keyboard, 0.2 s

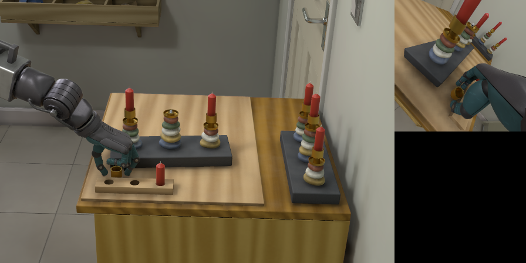R -171 829 1325, -1 100 0, 98 1 21, 37, tips 15 21 122, 24 74 123, 6 73 123, -8 31 79, -18 32 70. Base. Camera 1667, 1 48 88, 100 -3 0

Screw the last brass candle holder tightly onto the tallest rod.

> x5 thumb 0 3 0 index 0 -5 0 middle 0 -3 0
